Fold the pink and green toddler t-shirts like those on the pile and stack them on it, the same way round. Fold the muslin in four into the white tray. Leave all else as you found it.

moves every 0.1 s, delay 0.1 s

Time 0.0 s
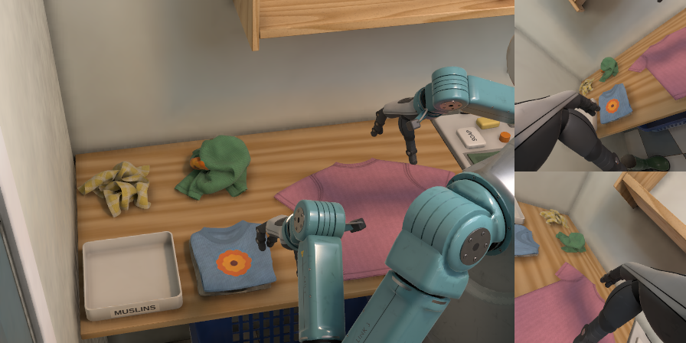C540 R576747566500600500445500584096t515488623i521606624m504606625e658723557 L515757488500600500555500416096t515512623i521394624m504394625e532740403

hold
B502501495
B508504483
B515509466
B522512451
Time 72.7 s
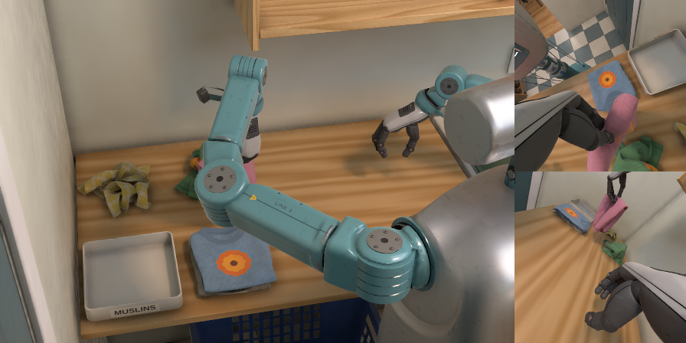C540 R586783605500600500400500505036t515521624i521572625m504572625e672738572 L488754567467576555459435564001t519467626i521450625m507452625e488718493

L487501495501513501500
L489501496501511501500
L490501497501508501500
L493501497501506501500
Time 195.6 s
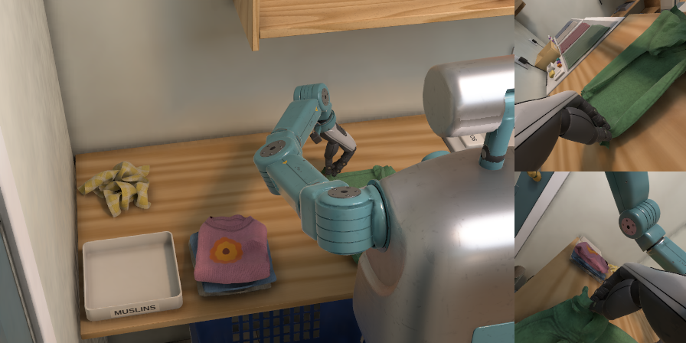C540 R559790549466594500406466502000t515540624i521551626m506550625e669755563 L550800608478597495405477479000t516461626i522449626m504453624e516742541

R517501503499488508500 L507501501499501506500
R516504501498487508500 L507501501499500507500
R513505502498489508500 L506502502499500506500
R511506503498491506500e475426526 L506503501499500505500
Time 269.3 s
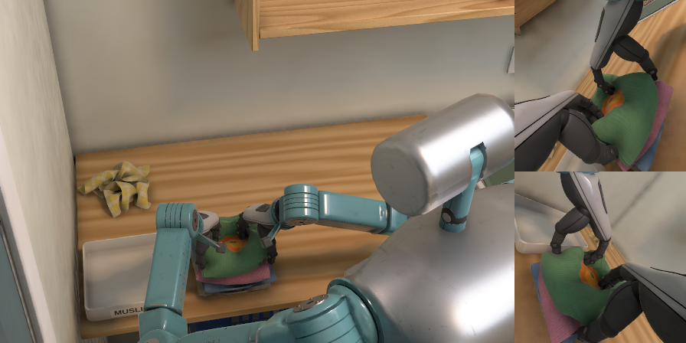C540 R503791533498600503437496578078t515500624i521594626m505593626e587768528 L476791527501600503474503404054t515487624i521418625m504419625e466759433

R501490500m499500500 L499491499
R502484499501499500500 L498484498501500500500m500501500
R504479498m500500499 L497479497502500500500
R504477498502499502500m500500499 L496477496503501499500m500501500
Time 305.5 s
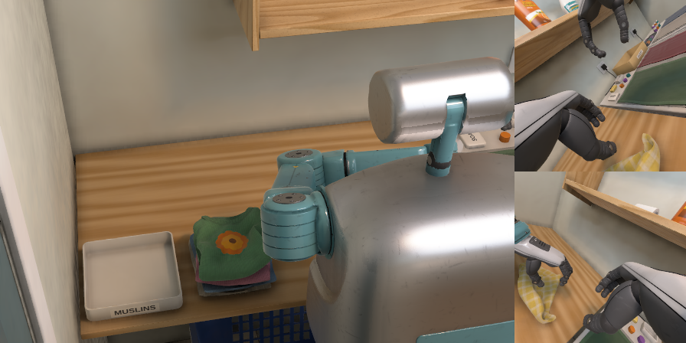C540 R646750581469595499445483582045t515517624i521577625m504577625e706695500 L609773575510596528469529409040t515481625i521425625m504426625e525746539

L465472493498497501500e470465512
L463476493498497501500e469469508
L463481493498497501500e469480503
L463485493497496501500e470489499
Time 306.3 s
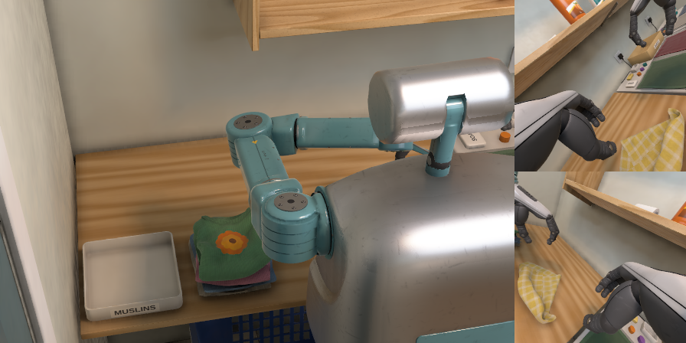C540 R646750581469595499445483582045t515517624i521577625m504577625e706695500 L578756568506597523478524405040t515481625i521425625m504426625e499728543

L459492491498495501500e467497490
L461495492498496500500e467498487
L465497493498496500500
L474498494499497501500
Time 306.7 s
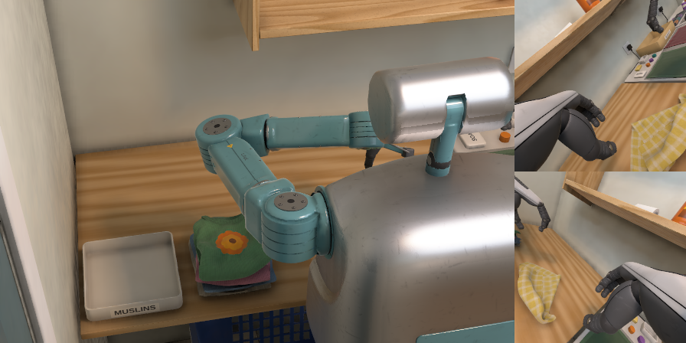C540 R646750581469595499445483582045t515517624i521577625m504577625e706695500 L561753565504598521484522404040t515481625i521425625m504426625e485727539

L483499496
L492500499
hold
hold
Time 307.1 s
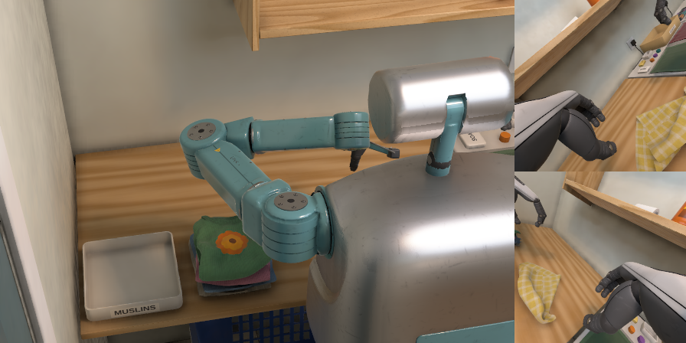C540 R646750581469595499445483582045t515517624i521577625m504577625e706695500 L555753563503598521486521403040t515481625i521425625m504426625e478727535

hold
B497497500
B490487500
B481474501
B475465501
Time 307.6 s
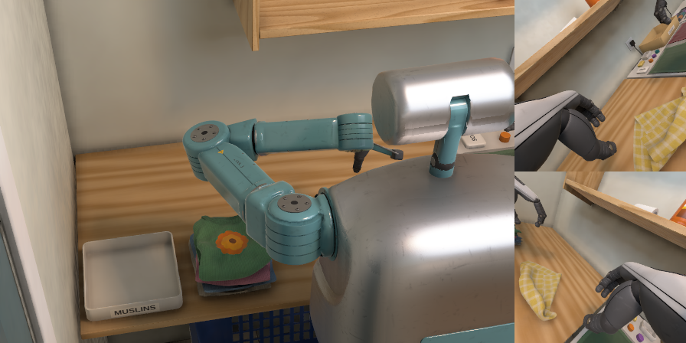C540 R649750579470595499445483582045t515517624i521577625m504577625e709695498 L558753561503598520486521403040t515481625i521425625m504426625e481727534

B474464500
B478471500
B487483500
hold
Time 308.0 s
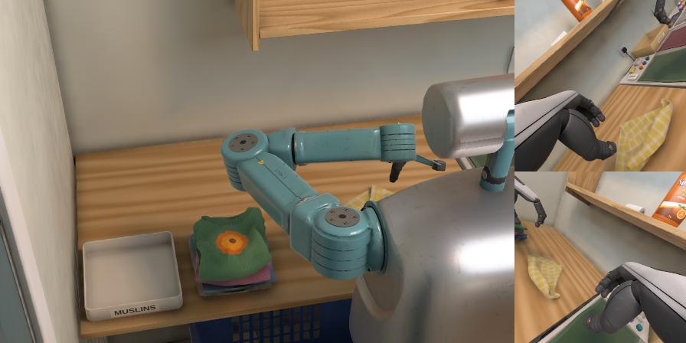C540 R666750571469595499445482582045t515517624i521577625m504577625e725695491 L575753553502598521486521403040t515481625i521425625m504426625e497727526

hold
hold
hold
hold
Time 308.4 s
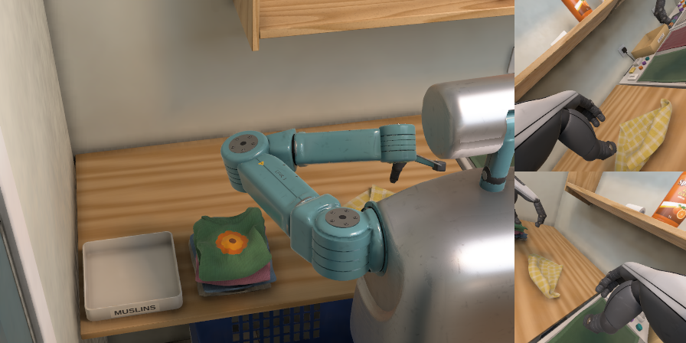C540 R666750572469595499445483582045t515517624i521577625m504577625e727695490 L575753554503598521486521403040t515481625i521425625m504426625e499727525

hold
hold
hold
hold
hold
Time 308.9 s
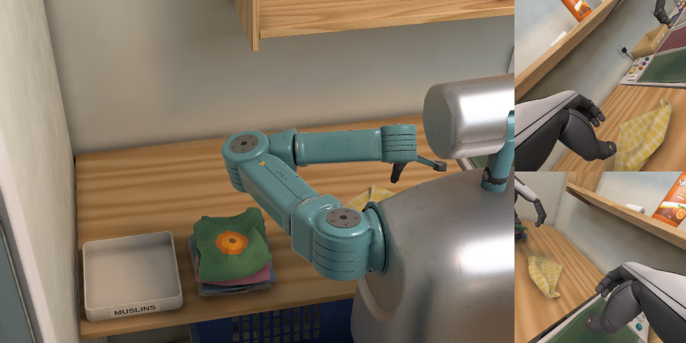C540 R666750572469595499445483582045t515517624i521577625m504577625e727695490 L575753554503598521486521403040t515481625i521425625m504426625e499727525

Re503510499
Re504516499
Re504516499
Re503515500
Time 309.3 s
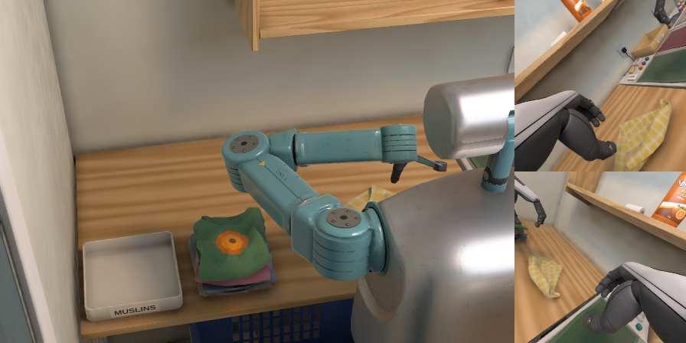C540 R666750572469595499445483582045t515517624i521577625m504577625e728699490 L575753554503598521486521403040t515481625i521425625m504426625e499727525

Re503514499
Rt500502500i500499500m500499500e502513500 Lt500497500m500501501
R497501502t500503500 L498500500500500499500m500500501
R492502503500501499500t501511498i500493499m500497499 L495500500t501490498i500505499m500503499
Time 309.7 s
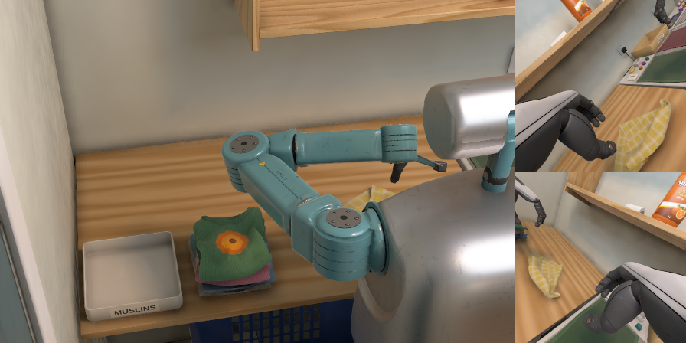C540 R666750572469595499445483582044t515518624i521576625m504576625e729705490 L575753554503598521486521403039t515479625i521425625m504426626e499727525

R483505507500503498500t500502500i500497500m500497500 L490501501499499497500t500499500i500502501m500503500
R475508511500505497500t500508499i500495500m500497500 L485502502499499495500t500496499i500501500m500503499
R468511514500506496500t499496501i500501501m500500501 L481503502499499493500t500504501i500501501m500500501
R463513516500508495500m500500501 L478504502498499492500i500501500m500499500
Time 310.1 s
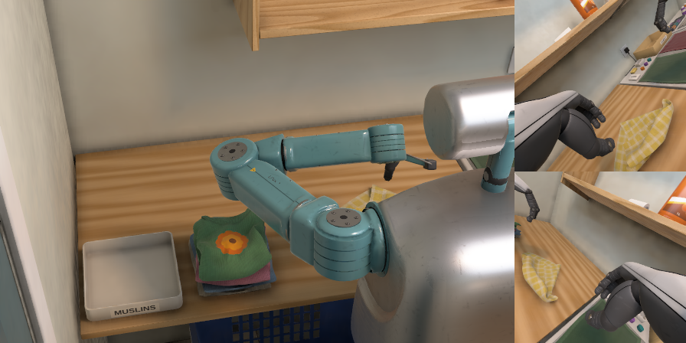C540 R658753575472596500449485584032t515525623i521571625m504573625e729708496 L570753554508598520488521403031t515474624i521428625m504429625e493729522

R460514517500509495500i500502500 L477505502498499491500
R460513517500509495500t500498500 L477506502498499491500t500501500
R460514517501508495500 L478506502498498491500
R460515516501508495500 L479506502498498491500m500501500
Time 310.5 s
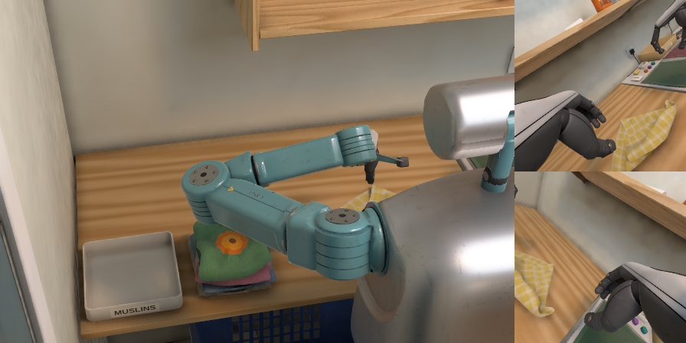C540 R641759582480598503458489590038t515520624i521573625m504573626e723723516 L561755555520596517492519402034t515478625i521429625m504428625e481732510

R460516515500508495500 L480506501498499491500
R460516515500509495500 L480506501499499491500e480499467
R461517514500509496500 L481508501499499491500
R461518513500509496500 L482508501499499491500
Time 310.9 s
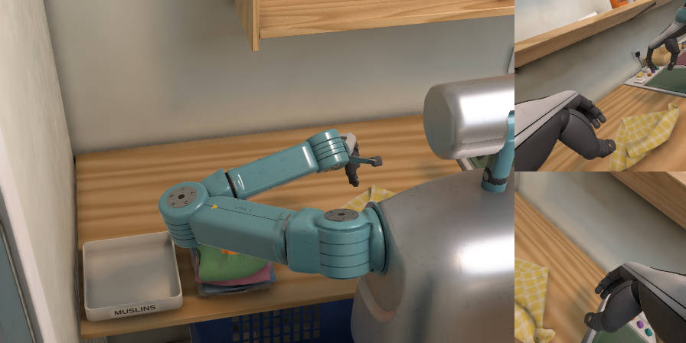C540 R624766589487599505469491595038t515520624i521573625m504573626e707738535 L553758555533593516497518402034t515478624i521429625m504429625e472734496

R461519512499509497500e455515527 L482508501499499491500
R461519512499510497500 L482509500499499491500
R462520511499511497500 L483510500500499491500
R461521511498511498500 L484511500500499491500
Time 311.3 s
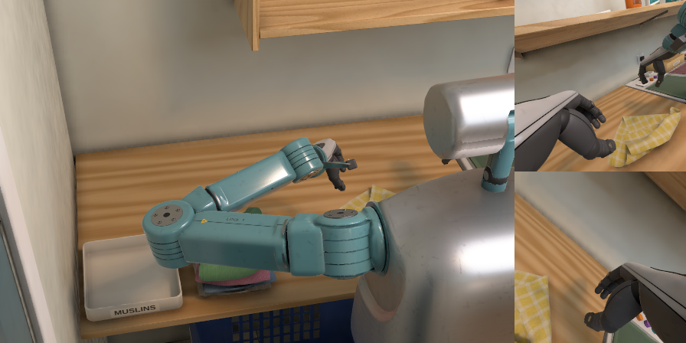C540 R608774594493600505483494598038t515520624i521573625m504573626e687745547 L546762555545588515500516401034t515478624i521429625m504429625e466733482

R461522511498510498500e453507513 L484511500499499491500
R462522510499510498500e454502511 L484512500499499491500
R463522510499510498500 L485513500500499491500
R462523509498510498500 L486513500499499491500
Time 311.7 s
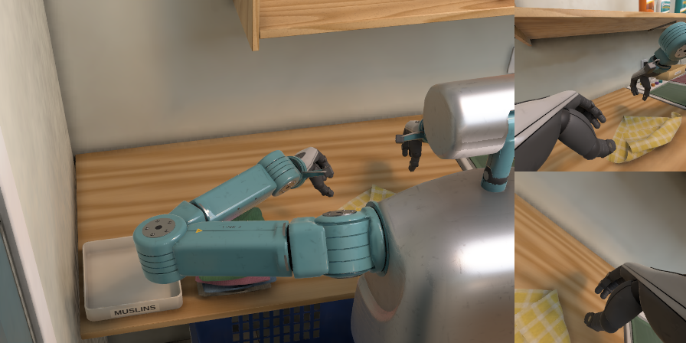C540 R592784598497600502498498600038t515520624i521573625m504573626e667748553 L540766555556582515504516401034t515478624i521429625m504429625e463731472

R465521508499510498500 L488512500499500492500
R471519506499508498500 L490511499500500493500
R479514505499506499500 L493508499500499495500
R487509503500504500500 L496505500499499497500
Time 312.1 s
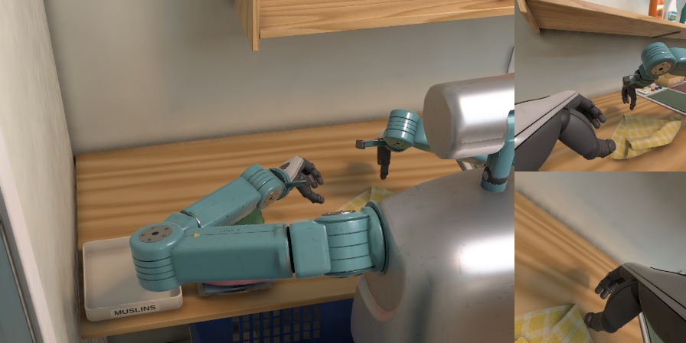C540 R578792601500600500512500599038t515520624i521573625m504573626e646750553 L535771555565575515506515401034t515478624i521429625m504429625e462730466

R494504501 L498502500
R498502500
hold
hold
R500503500
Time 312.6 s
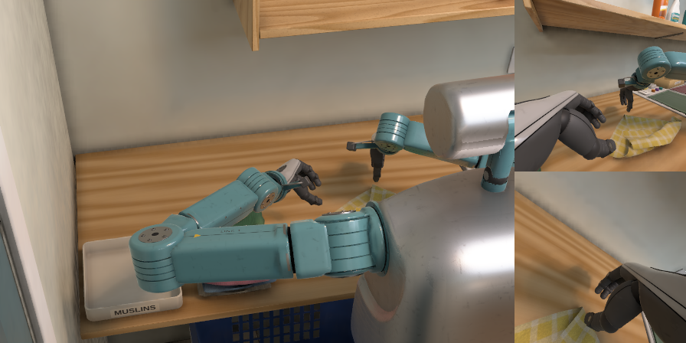C540 R575794602500600500514500599038t515520624i521573625m504573626e641750552 L534772555566574515507514401034t515478624i521429625m504429625e462730465

R501507500500501500500
R501511499500502500500
R501514498500502500500
R502515498500502500500
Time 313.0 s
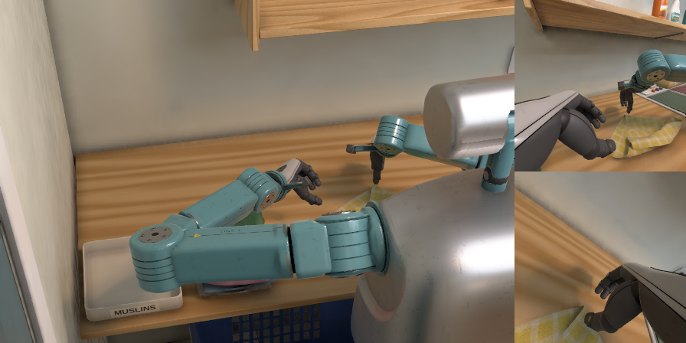C540 R576797602500600500516500599038t515520624i521573625m504573626e641751551 L534772555566574515507514401034t515478624i521429625m504429625e462730465

R502514499500502500500
R501514499500502500500
R501514498500502500500e498503498
R501512499500502500500e499502499
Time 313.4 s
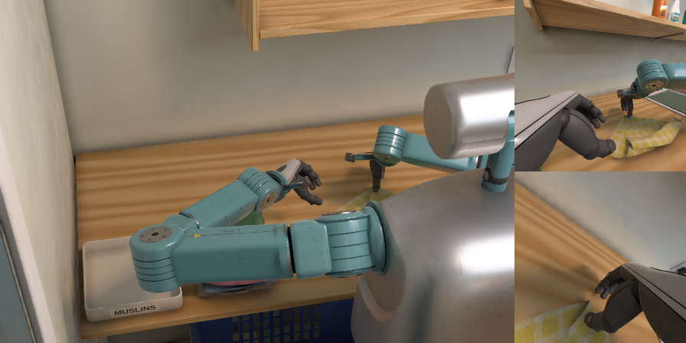C540 R576803601500600500518500598038t515520624i521573625m504573626e640754549 L534772555566574515507514401034t515478624i521429625m504429625e462730465

R501509500500502500500
R501505499
hold
hold
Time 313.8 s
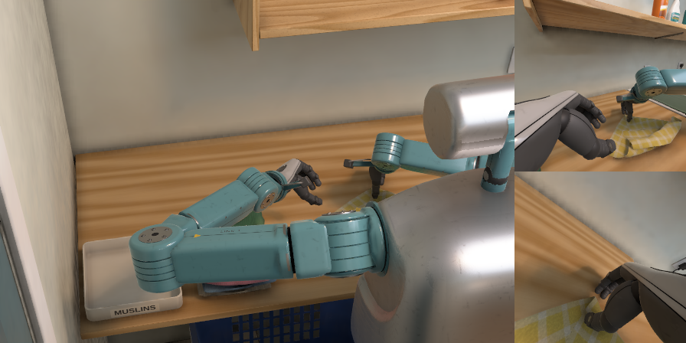C540 R577807600500600500521500598038t515520624i521573625m504573626e640755549 L534772555566574515507514401034t515478624i521429625m504429625e462730465

hold
Rt500502500i500498500m500496499
R500501500t500505500i500495500m500494499
Rm500494500
Rt500504500i500495500m500495500
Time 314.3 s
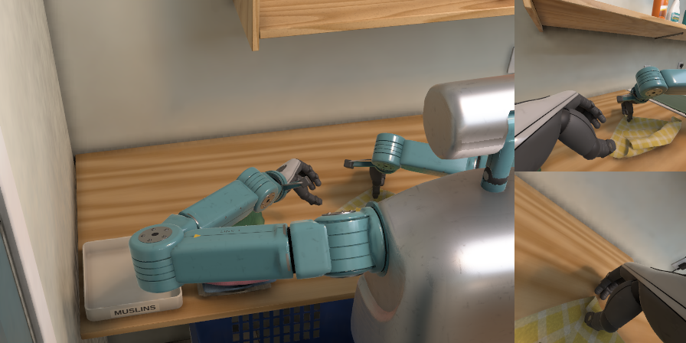C540 R577807600500600500521500598034t515522624i521571625m504570625e640755549 L534772555566574515507514401034t515478624i521429625m504429625e462730465

Rt500504500i500495500m500495500
Rt500504500i500495500m500495500
Rt500504500i500495500m500495500
Rt500504500i500495500m500495500
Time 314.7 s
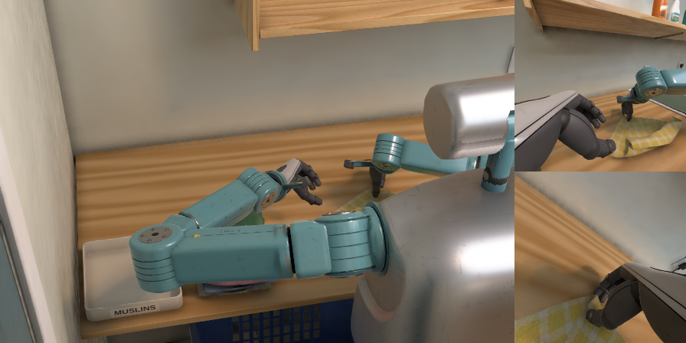C540 R577807600500600500521500598023t515526624i521564625m504563625e640755549 L534772555566574515507514401034t515478624i521429625m504429625e462730465

Rt500504500i500495500m500495500
Rt500505500i500495500m500495500
Rt500505500i500495500m500495500
Rt500505500i500494500m500495500
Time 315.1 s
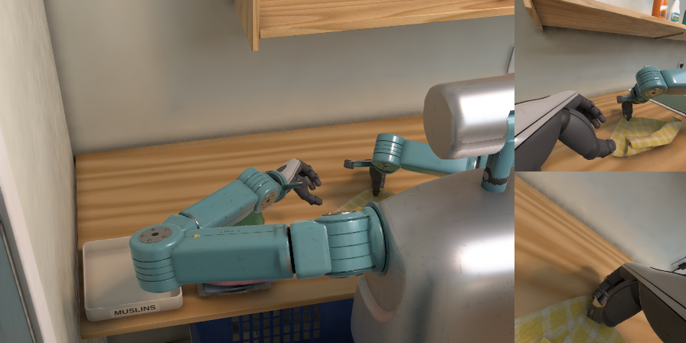C540 R577807600500600500521500598012t515531624i521558626m504557625e640755549 L534772555566574515507514401034t515478624i521429625m504429625e462730465

Rt500505500i500494500m500495500
Rt500506500i500494500m500494500
Rt500507499i500493498m500493499
Rt500507499
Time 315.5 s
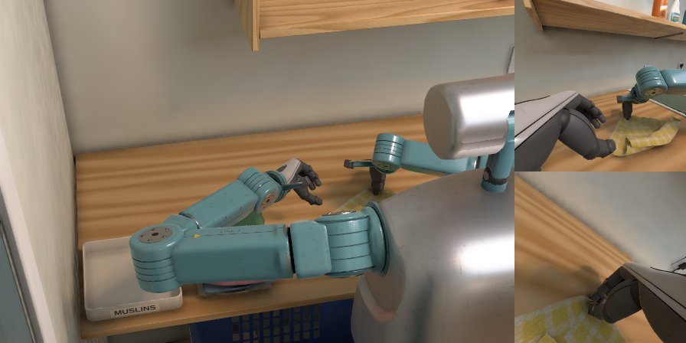C540 R577807600500600500521500598002t515535625i521552626m504552626e640755549 L534772555566574515507514401034t515478624i521429625m504429625e462730465

Rt500504499i500498499m500498499
Rt501516495i499491496m500494497
Rt503528488i498483492m501490494
Rt505537482i496478488m501488493
Ri497478488
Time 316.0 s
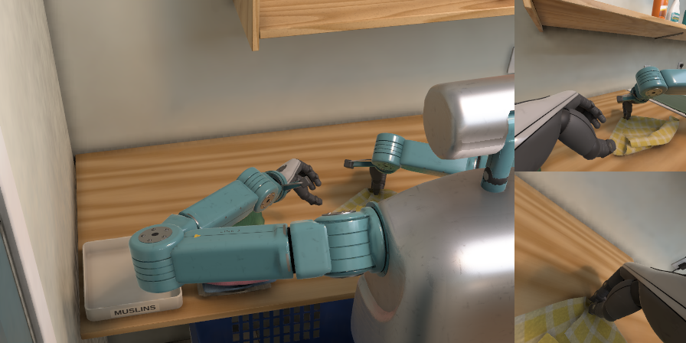C540 R577807600500600500521500598000t515537625i521548625m504547625e640755549 L534772555566574515507514401034t515478624i521429625m504429625e462730465

R499501499
hold
hold
R500501499
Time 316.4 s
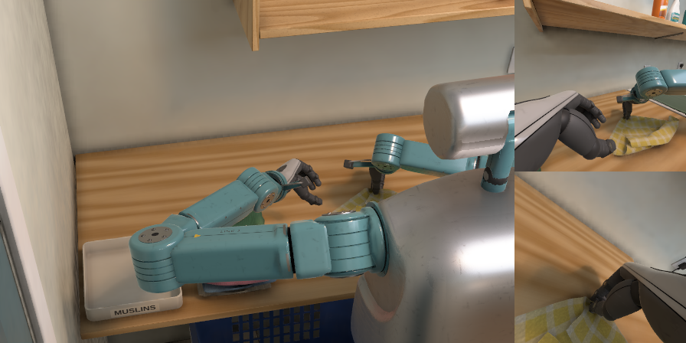C540 R577807600500600500521500598000t515538625i521548625m505547625e640755549 L534772555566574515507514401034t515478624i521429625m504429625e462730465

hold
R500501499
R500501498
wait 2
R499501499
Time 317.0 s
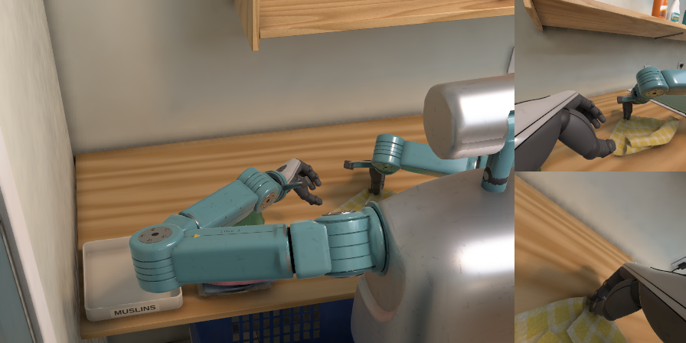C540 R577807599500600500521500598000t515538625i521548625m505547625e640755549 L534772555566574515507514401034t515478624i521429625m504429625e462730465

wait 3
R500497499
R500491499500499500500
R500482498501498500500
R500476496502497500500
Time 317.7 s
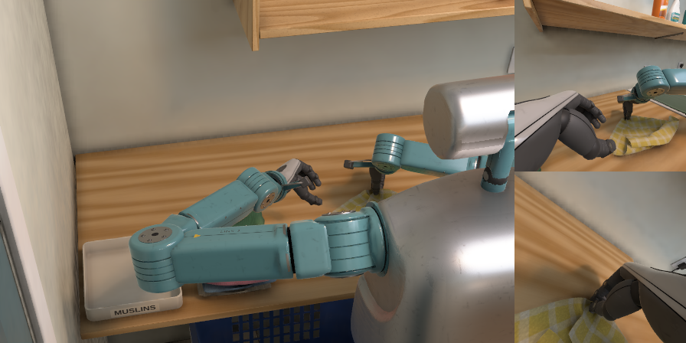C540 R576805599500600500520500598000t515538625i521548625m505547625e641755549 L534772555566574515507514401034t515478624i521429625m504429625e462730465

R500473494502495502500
R501473492502493504500
R502474489502492505500e521495505
R503475487502491506500e523495504
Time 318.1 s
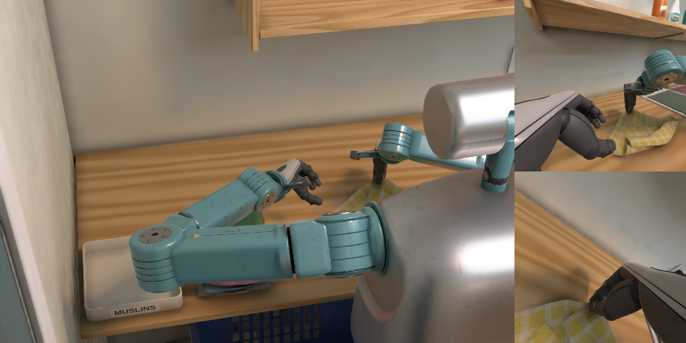C540 R577795597497600503513497599000t515538625i521548625m505547625e646753551 L534772555566574515507514401034t515478624i521429625m504429625e462730465

R503477485502490506500e523497502
R502478484502490506500e521499501
R502480484502491506500e520499500
R502482485502491507500
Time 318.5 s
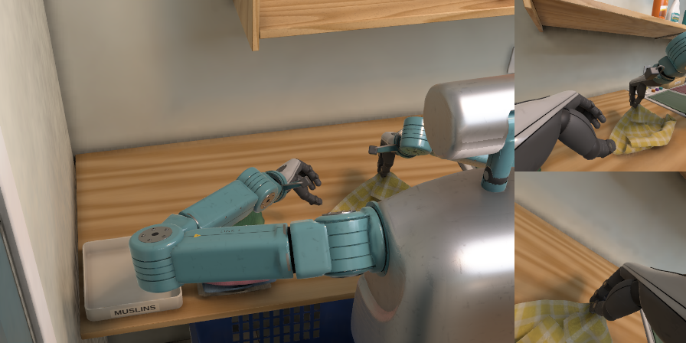C540 R577784590487599505500495600000t515538625i521548625m505547625e655752552 L534772555566574515507514401034t515478624i521429625m504429625e462730465

R502483485500491507500
R502485485499490507500
R502485485499490507500
R501486485499491507500
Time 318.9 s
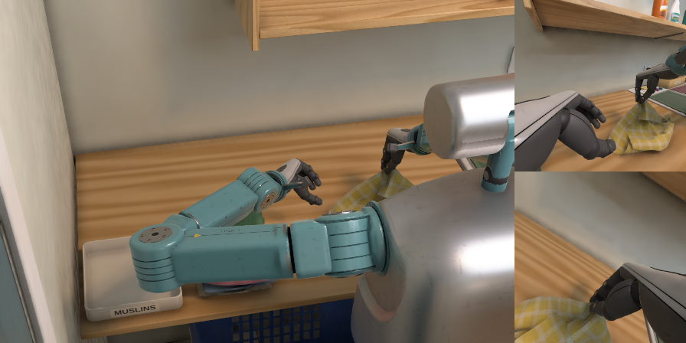C540 R578777584477597504487493599000t514538625i521547625m505547625e663752551 L534772555566574515507514401034t515478624i521429625m504429625e462730465

R501488485500491506500
R501491487500492505500
R501493490499494505500
R500496494499496503500
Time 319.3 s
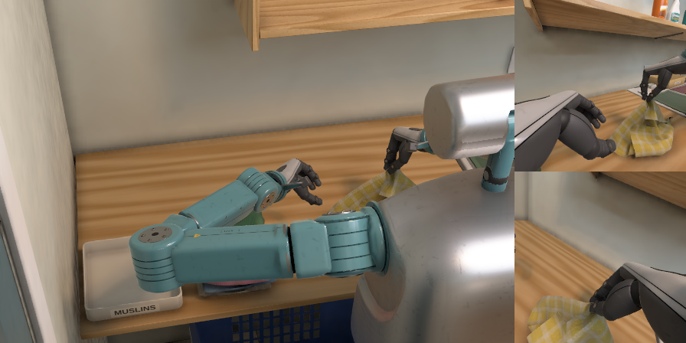C540 R578771577468595500475491596000t514538625i521547625m505548625e670752550 L534772555566574515507514401034t515478624i521429625m504429625e462730465

R500499497500498501500
R500499499
hold
hold
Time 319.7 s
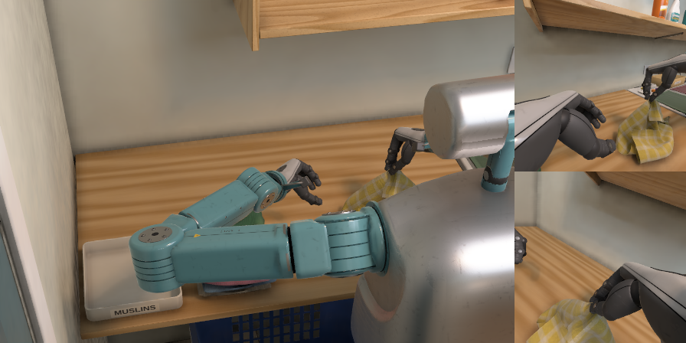C540 R578770575465594498471491595000t514538625i521547625m505548625e672752549 L534772555566574515507514401034t515478624i521429625m504429625e462730465

hold
hold
hold
hold
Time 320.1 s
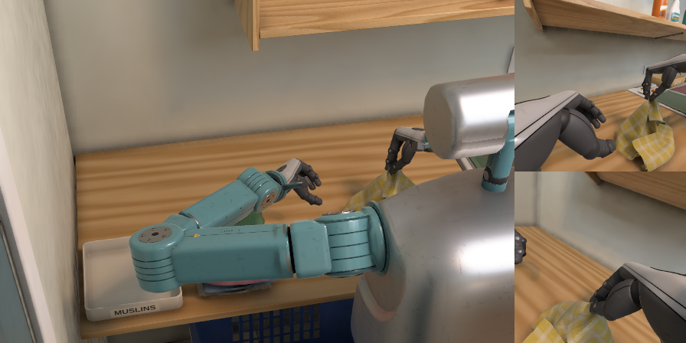C540 R578770576465594498471491595000t514538625i521547625m505548625e672752549 L534772555566574515507514401034t515478624i521429625m504429625e462730465

hold
hold
L503501502499500501500
L506501503497501502500
L511502506494501503500
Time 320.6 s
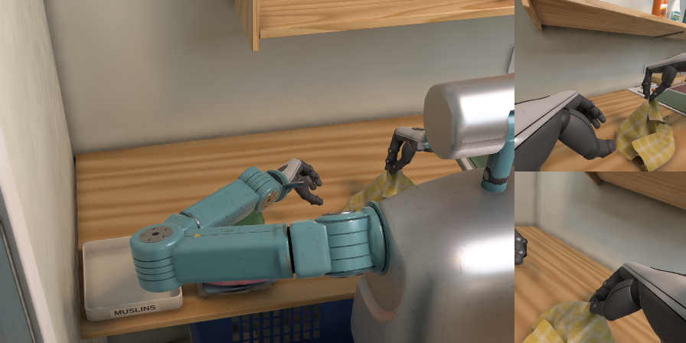C540 R578770576465594498471491595000t514538625i521547625m505548625e672752549 L535772555565575514507513401034t515478624i521429625m504429625e462730466

L515504508492500504500
L517507510491500505500
L517508510490501506500
L517509509490501506500
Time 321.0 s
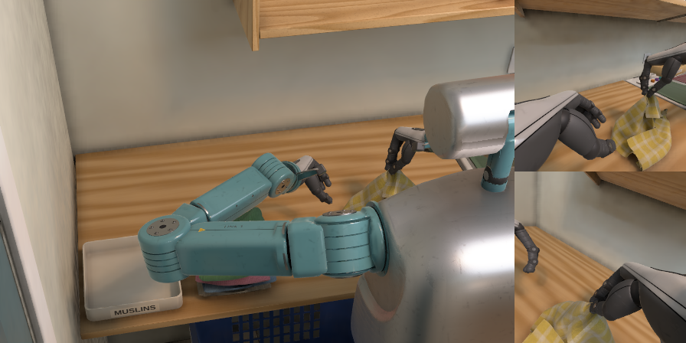C540 R578770576465594498471491595000t514538625i521547625m505548625e672752549 L541774559560580504505501400034t515478624i521429625m504429625e464735475

L517510508490501506500
L517511508491500506500
L517512508491501506500
L518515508491502506500
